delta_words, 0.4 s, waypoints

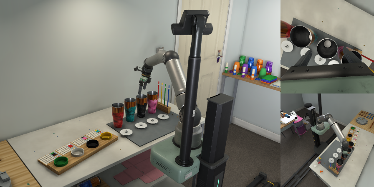R 32 759 1933, -20 98 7, 33 0 94, 101. Base. Camera 986, 1 38 93, 100 -2 0

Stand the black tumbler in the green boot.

R left 1 down 62 near 1
